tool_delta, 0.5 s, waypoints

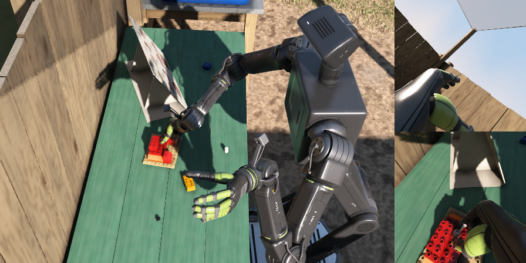R -113 1459 1270, -55 80 -23, 2 29 96, 5, tips 15 33 124, 15 63 126, 6 43 74, -10 40 66, -22 39 60. L 8 890 629, -98 -16 -11, -16 35 92, 96, tips 15 12 123, 21 -106 124, 4 -106 125, -13 -107 122, -28 -104 102. Base. Camera 1512, 1 74 67, 100 -2 0

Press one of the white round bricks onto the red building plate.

R500500500500500500495t501513496i502486496m500500496r500500496l501500497 L500500500 B500500500
